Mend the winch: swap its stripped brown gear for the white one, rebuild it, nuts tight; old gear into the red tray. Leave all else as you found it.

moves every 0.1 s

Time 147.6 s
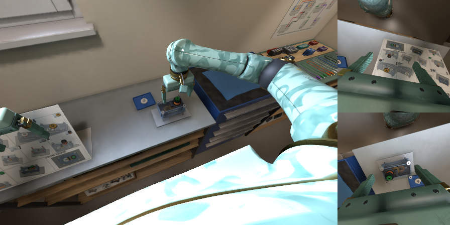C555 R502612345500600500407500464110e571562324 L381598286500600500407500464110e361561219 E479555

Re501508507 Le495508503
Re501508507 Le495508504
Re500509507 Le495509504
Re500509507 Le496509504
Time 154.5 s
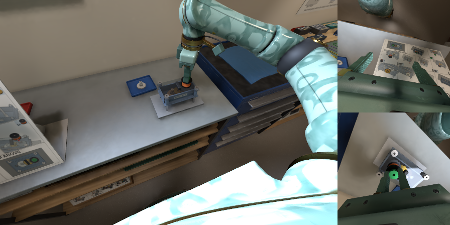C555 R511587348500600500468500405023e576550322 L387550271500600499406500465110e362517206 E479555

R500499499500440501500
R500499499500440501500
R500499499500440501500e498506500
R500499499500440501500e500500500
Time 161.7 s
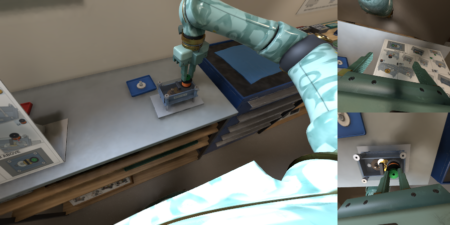C555 R511586348500600500584500554023e576548323 L387550271500600499406500465110e362517206 E479555

R500500499500440500500
R500500499500440500500
R500500499500444500500
R500500499500464500500
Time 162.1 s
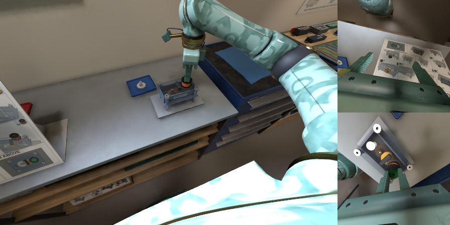C555 R511586348500600500503500600023e574554322 L387550271500600499406500465110e362517206 E479555

hold
R500500499500498500500
hold
R500500499500504500511
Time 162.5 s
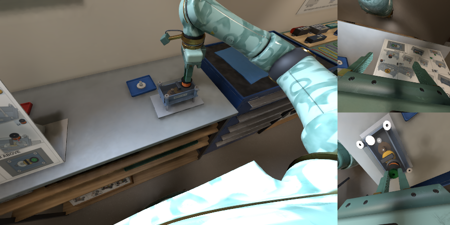C555 R511586348500600500491500600023e574555322 L387550271500600499406500465110e362517206 E479555

R500500499500524500500
R500500499500547500500
R500500500500558500500
R501499500500560500500
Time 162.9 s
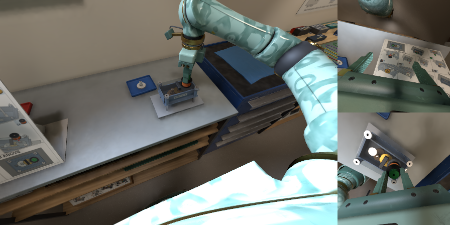C555 R511587348500600500546500589034e576550323 L387550271500600499406500465110e362517206 E479555

R500499500500560500500
R500499500501560500500
R500499500500560500500
R500499499500560500500
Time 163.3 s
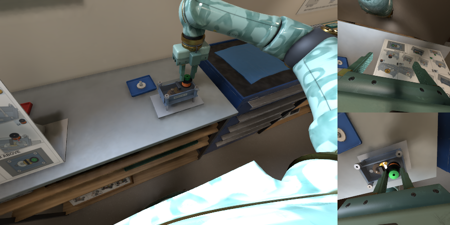C555 R511587348500600500595500531034e577543323 L387550271500600499406500465110e362517206 E479555

R501499499500560500500
R501500499500560500500
R500500500500560500500
R500499500500560500500
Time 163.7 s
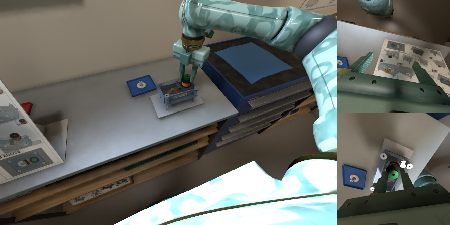C555 R511587348500600500577500436034e578537323 L387550271500600499406500465110e362517206 E479555

R500499500500560500500
R500499499500560500500
R500499499500560500500
R500499499500560500500
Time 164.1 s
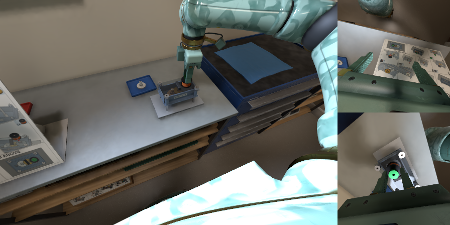C555 R511587348500600500499500400034e578531322 L387550271500600499406500465110e362517206 E479555

R500499500500560500500
R500499500500560500500
R500499500500560500500
R501499499500560500500
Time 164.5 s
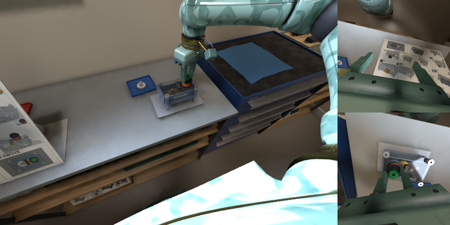C555 R511587348500600500429500430034e577525322 L387550271500600499406500465110e362517206 E479555

R501500499500560501500
R500500500500560501500
R500499500500560500500
R500499499499560500500
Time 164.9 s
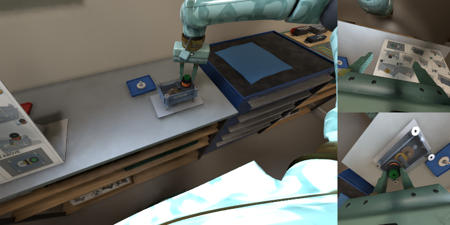C555 R511587348500600500401500512034e576519321 L387550271500600499406500465110e362517206 E479555

R500499499500560500500
R500499500500556500500
R500499500500536500500
hold
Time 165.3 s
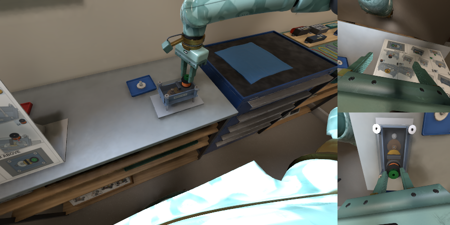C555 R511587348500600499444501583034e574514320 L387550271500600499406500465110e362517207 E479555

R501500499500502500500
hold
hold
hold
hold
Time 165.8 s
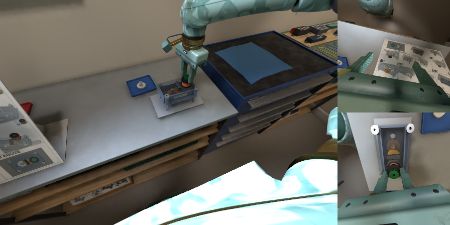C555 R511587348500600499446501584034e575514320 L387550271500600499406500465110e362517206 E479555

R500499500500475500483
R500499500500450500500
R500500500500440501500
R500500499500440501500
